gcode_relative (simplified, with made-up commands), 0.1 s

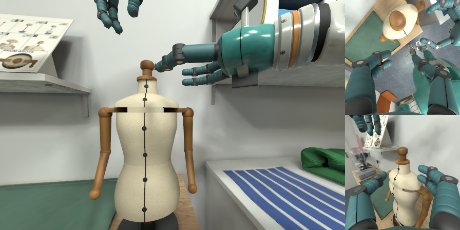R 432 48 1196, 47 88 -1, 88 -47 2, 66, tips 0 -42 145, 12 41 146, -12 41 146. L 397 146 1295, 4 0 -100, -41 -91 -2, 45, tips 0 31 145, 12 -32 146, -12 -31 147. Base. Head 10 2. Camera 197 16 1117, 98 18 -3, 18 -98 0

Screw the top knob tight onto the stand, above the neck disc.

M2
